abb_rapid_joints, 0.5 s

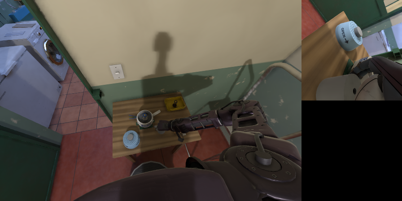R joints 48 52 -112 98 -23 -14 47, 365 -149 80, 35 -8 -93, 21 98 0, 49, tips 13 7 105, 20 69 105, 5 69 105, -8 34 51, -17 33 46. Torso joints 925. Base. Head -13 56. Camera 120 -19 795, 55 -12 -82, -22 -98 0
MoveAbsJ [48.4,51.8,-112.1,98.3,-22.6,-14.0,47.4], vmax, fine, tool0;
g_MoveTo 49.5;
Set_thumb [12.8,6.7,104.7];
Set_index [20.0,68.8,105.2];
Set_middle [5.2,68.8,104.9];
Set_ring [-8.3,33.7,50.8];
Set_little [-17.4,32.8,45.9];
Set_torso [925.5];
Set_base [0.0,0.0,0.0];
Set_head [-12.8,55.5];

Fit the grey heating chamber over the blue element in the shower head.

MoveAbsJ [80.2,54.2,-134.5,117.9,-4.9,-18.8,42.3], vmax, fine, tool0;
g_MoveTo 34.9;
Set_thumb [15.5,41.3,96.6];
Set_index [18.6,51.2,102.3];
Set_middle [4.9,51.1,100.1];
Set_ring [-8.2,34.6,47.5];
Set_little [-17.6,33.8,43.6];
Set_torso [926.3];
Set_base [-0.1,-0.2,0.0];
Set_head [-12.7,55.4];
